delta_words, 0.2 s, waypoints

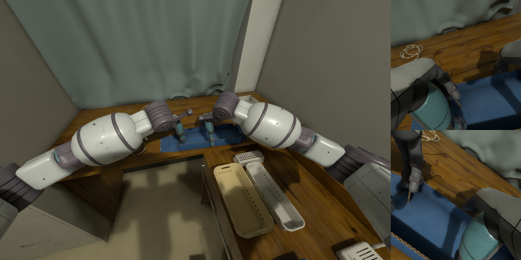R 66 479 532, 1 100 -7, -28 7 96, 119, tips 22 -17 151, 29 136 151, 6 129 154. L -69 458 502, 31 95 7, 32 -4 -95, 42, tips 21 -28 153, 30 -87 155, 5 -94 156. Base. Head -9 40. Camera 611, 0 64 77, 100 0 0

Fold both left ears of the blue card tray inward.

R down 2 ccw 1 close 4t500507503i501492503m499500500 L down 1 away 1 tipright 1 close 1t500500500i500500500m500504499 B500500500 E501499
